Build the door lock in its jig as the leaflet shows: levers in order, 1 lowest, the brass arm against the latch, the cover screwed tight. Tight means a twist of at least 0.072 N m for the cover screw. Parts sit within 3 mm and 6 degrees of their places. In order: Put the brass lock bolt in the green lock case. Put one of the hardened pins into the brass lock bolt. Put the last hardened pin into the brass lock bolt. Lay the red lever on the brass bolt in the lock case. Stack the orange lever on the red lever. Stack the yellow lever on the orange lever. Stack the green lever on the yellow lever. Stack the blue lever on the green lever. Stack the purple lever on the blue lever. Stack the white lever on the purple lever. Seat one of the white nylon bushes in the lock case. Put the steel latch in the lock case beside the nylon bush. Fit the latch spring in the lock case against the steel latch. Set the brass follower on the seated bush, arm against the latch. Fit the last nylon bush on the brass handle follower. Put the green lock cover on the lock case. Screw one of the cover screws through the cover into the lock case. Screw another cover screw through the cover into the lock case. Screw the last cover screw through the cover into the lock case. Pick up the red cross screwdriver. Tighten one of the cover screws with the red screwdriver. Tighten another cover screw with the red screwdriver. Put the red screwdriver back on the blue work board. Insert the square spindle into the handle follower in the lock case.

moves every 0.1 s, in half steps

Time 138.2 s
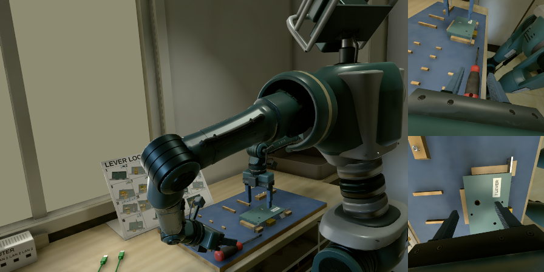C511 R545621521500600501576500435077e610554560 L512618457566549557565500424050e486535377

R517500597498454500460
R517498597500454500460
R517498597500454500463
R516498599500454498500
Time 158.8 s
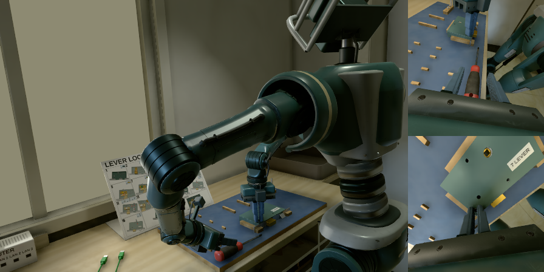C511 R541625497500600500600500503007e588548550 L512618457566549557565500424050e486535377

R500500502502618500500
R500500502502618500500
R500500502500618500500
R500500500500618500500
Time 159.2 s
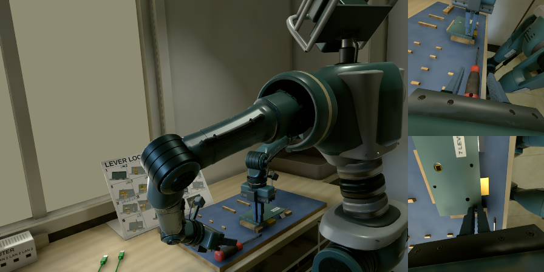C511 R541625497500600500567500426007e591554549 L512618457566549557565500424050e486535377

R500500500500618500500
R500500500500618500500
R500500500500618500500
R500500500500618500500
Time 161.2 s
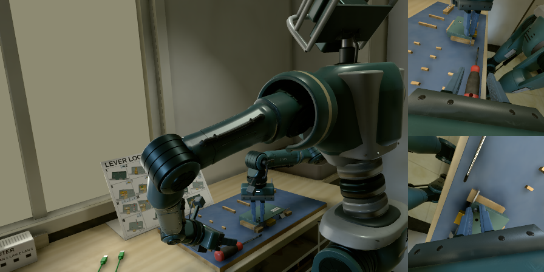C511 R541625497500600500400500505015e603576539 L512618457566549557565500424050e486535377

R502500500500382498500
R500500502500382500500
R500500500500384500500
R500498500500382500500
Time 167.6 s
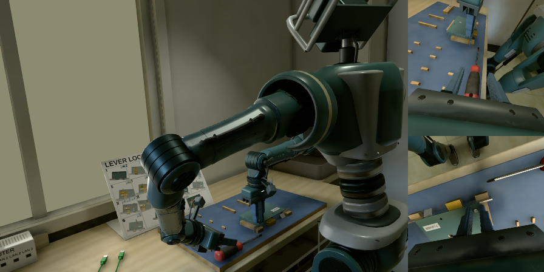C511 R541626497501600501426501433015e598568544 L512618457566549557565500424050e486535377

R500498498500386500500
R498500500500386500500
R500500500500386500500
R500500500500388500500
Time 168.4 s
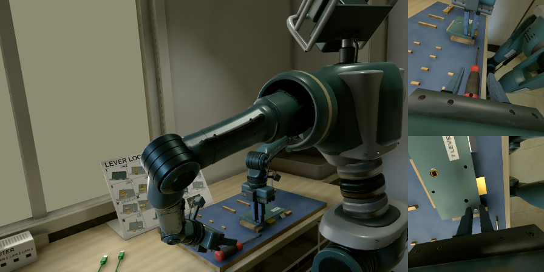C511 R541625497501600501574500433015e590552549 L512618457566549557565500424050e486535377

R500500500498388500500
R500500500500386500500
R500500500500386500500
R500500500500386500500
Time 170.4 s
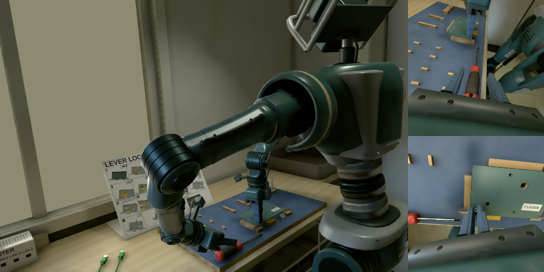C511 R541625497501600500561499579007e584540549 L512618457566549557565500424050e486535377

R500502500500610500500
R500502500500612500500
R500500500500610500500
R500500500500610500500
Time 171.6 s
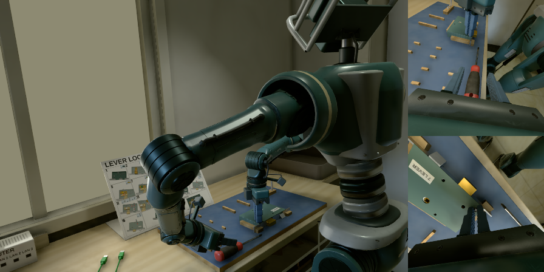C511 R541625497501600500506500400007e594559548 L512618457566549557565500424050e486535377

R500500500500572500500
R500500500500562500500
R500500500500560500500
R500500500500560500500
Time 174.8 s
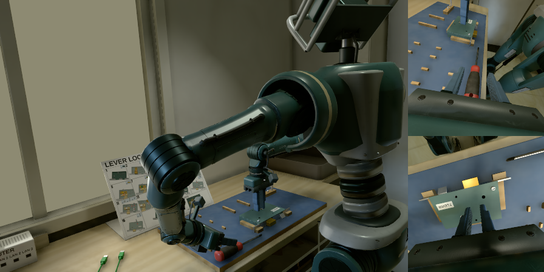C511 R545621513500600500429500430018e606564552 L512618457566549557565500424050e486535377

R518500575500416498500
R518500575502416499500
R518500577502414500500
R518500575500414500500
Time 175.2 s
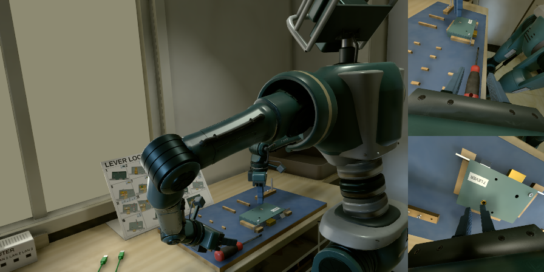C511 R549620529500600501483501402018e613555561 L512618457566549557565500424050e486535377

R518500575500416500500
R518500575500416500500
R520500575500416498500
R520500575500414498500
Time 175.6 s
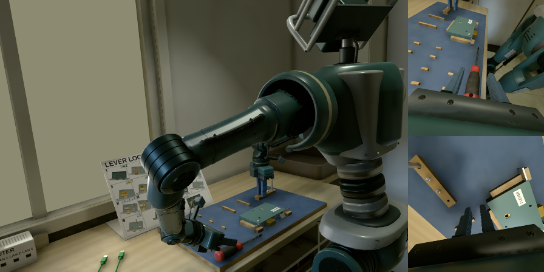C511 R552620542500600501536501407018e621548566 L512618457566549557565500424050e486535377

R518502575500414498500
R517500572500418500500
R517500572500420500500
R515500562500430500500
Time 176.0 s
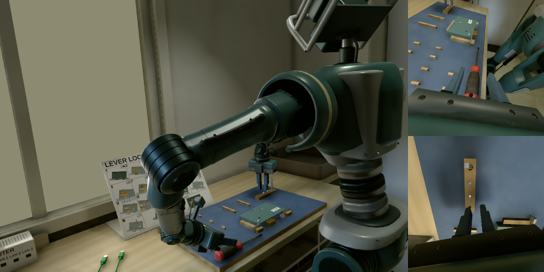C511 R556620560500600500586500449018e626543569 L512618457566549557565500424050e486535377

R512500544500448500500
R506500526500470498500
R503500511500488498500
hold
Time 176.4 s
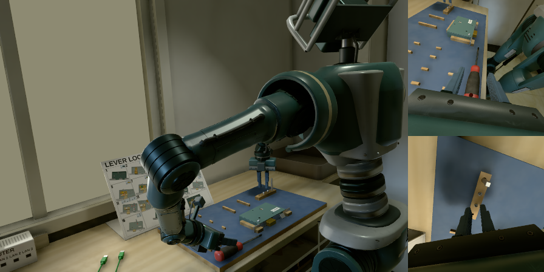C511 R557620564500600500594500466018e628541569 L512618457566549557565500424050e486535377

hold
R500502498
R500516498
R499530498
R500532500498500500500
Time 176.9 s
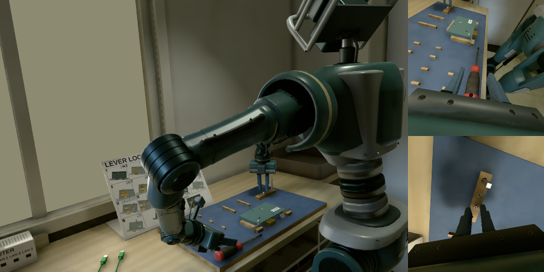C511 R557624564500600500594500466018e627543569 L512618457566549557565500424050e486535377

R500524500
R500514500
hold
hold
R500500500500500500481
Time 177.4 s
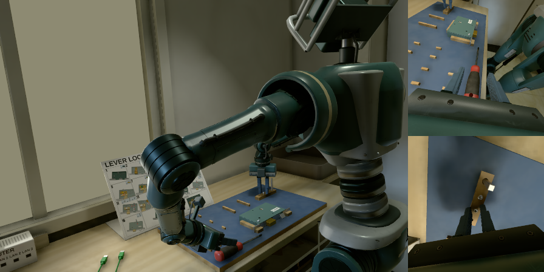C511 R557627564500600499594500466018e627544568 L512618457566549557565500424050e486535377

hold
hold
hold
hold
hold
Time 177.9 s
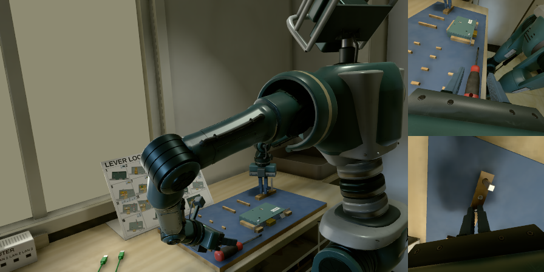C511 R557627564500600499594500466008e627544568 L512618457566549557565500424050e486535377

R500476500
R500452498500498500500
R500448485500486500500
R498462467500468500500
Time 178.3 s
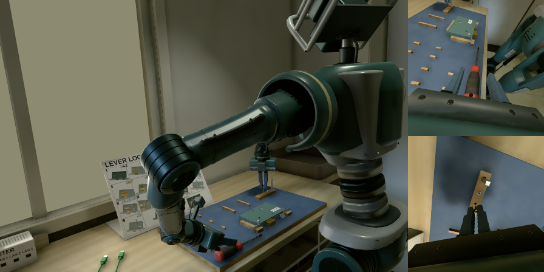C511 R557620564500600500595500468008e628541569 L512618457566549557565500424050e486535377

R498480442500444500500
R499494423500424500500
R499500413500414500500
R498502411500414500500
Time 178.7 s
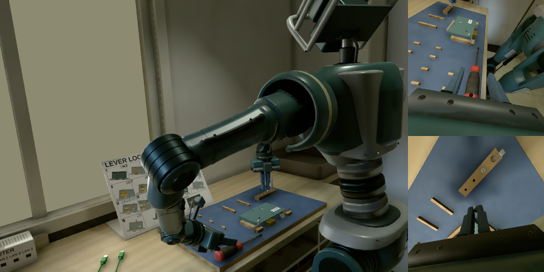C511 R557617548500600500598500521008e625540569 L512618457566549557565500424050e486535377

R499502413500414500500
R500502411498414500500
R500502411498414500500
R497500413500414500500
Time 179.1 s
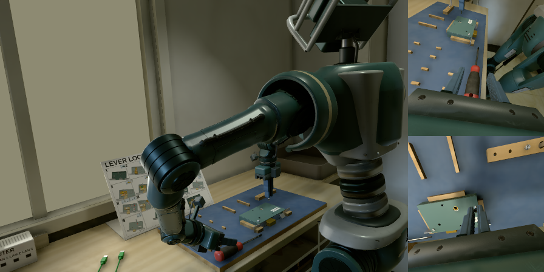C511 R557618530500600500567500575008e617540568 L512618457566549557565500424050e486535377

R497500415500416500500
R500502419500422500500
R501508438500440500500
R500512461500462500500
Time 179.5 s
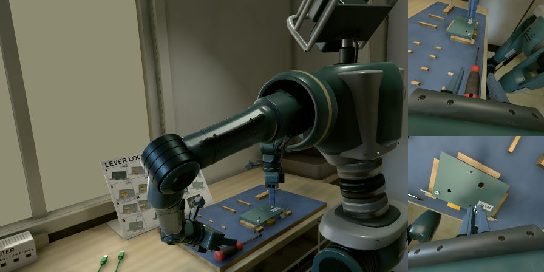C511 R557618514500600500521500598008e606541564 L512618457566549557565500424050e486535377

R501508482498482500500
hold
R500500500
R500500500500500500500
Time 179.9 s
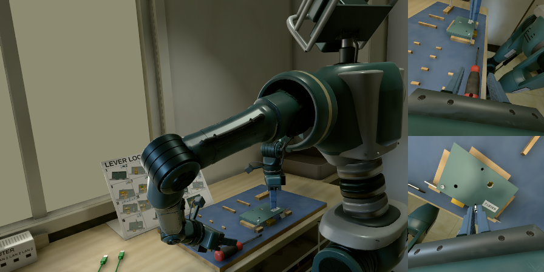C511 R557619511500600500509500600008e605541563 L512618457566549557565500424050e486535377

hold
R500504500
R498508501
R498512500
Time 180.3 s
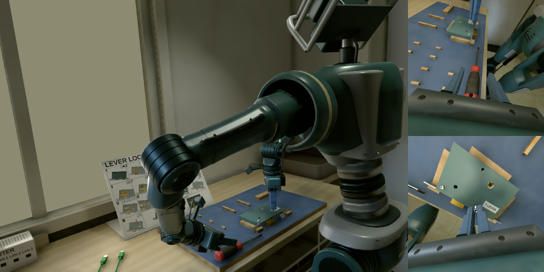C511 R556620511501600500509500600008e604542563 L512618457566549557565500424050e486535377

R500510500
R500510500
R500510502
R500510500
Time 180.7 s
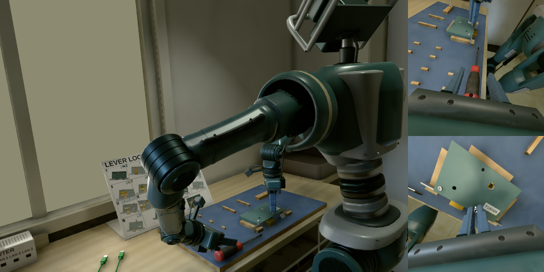C511 R556623511500600500509500600008e604543562 L512618457566549557565500424050e486535377

R500510500
R500510498
R500510500
R500512500
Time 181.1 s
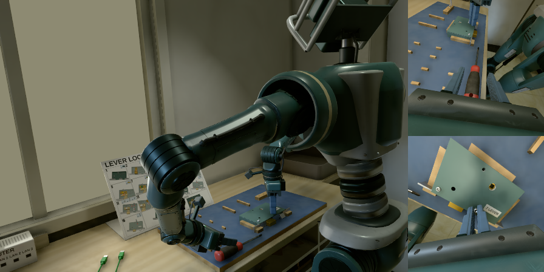C511 R556625511501600500509500600008e604544562 L512618457566549557565500424050e486535377

R500510500
R500500500
hold
hold
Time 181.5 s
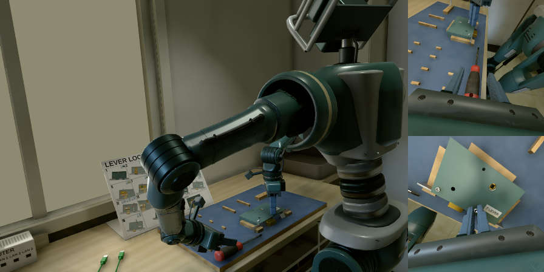C511 R556625511500600500509500600008e604545562 L512618457566549557565500424050e486535377

hold
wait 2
R500500500500546500500
R500500500500592500500
R500500500500612500500
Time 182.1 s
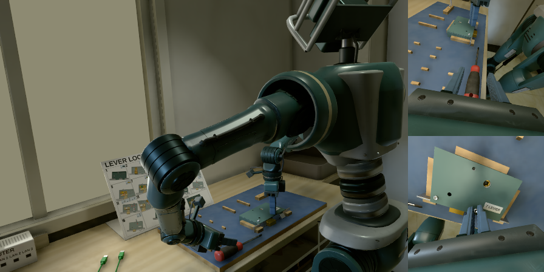C511 R556625511500600500540500592008e606547561 L512618457566549557565500424050e486535377

R500500500500614500500
R500500500500614500500
R500500500500614500500
R500500500500614500500
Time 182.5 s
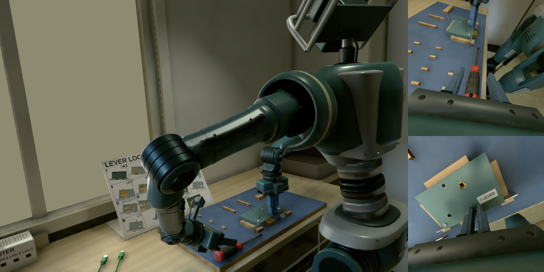C511 R557625511500600500595499532008e610555560 L512618457566549557565500424050e486535377

R500500500500614500500
R500500500500614500500
R498500500500614500500
R498500500500614500500
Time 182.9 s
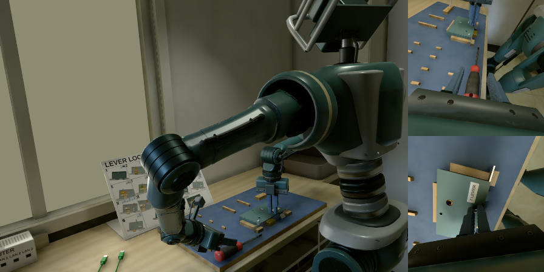C511 R557625511501600500588499452008e614562557 L512618457566549557565500424050e486535377

R498500500500614502500
R498500500500614502500
R498500500500616502500
R498500500500614500500
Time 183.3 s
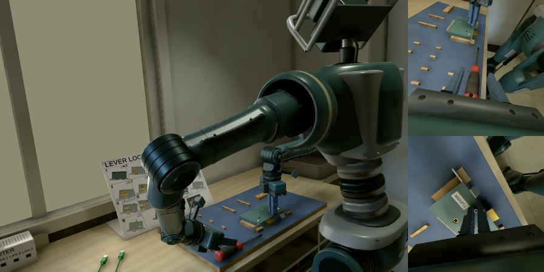C511 R557625511500600500522500402008e618570553 L512618457566549557565500424050e486535377

R498500500500612500500
R498500500500614502500
R498500500500614502500
R498500500500614500500e509520480
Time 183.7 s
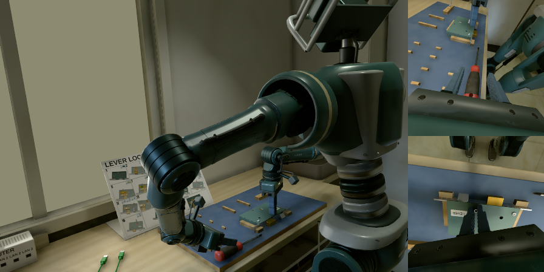C511 R557625511500600500443500418008e622578546 L512618457566549557565500424050e486535377

R498500500500614500500e501506494
R500500500500612500500e500502498
R500500500500614502500e500500502
R500500500500614502500e500498502
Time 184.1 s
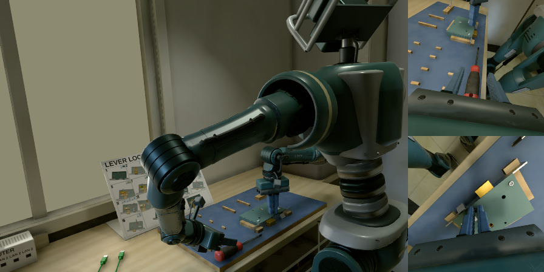C511 R557625511500600501401500488008e622578545 L512618457566549557565500424050e486535377

R500500500500614500500
R498500500498614500500
R500500502498608500510
R500500502500568500508
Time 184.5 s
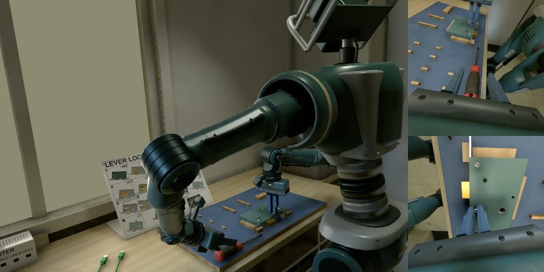C511 R557625511501600500423500564009e624583540 L512618457566549557565500424050e486535377

hold
hold
R500502498500492500500
R500500498500450500500
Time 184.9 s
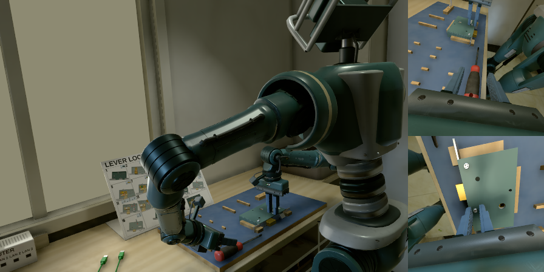C511 R557626511501600501429500571016e625584539 L512618457566549557565500424050e486535377

R500500500500406500500
R500498500500384500500
R500498500500378500500
R500498500500378500500
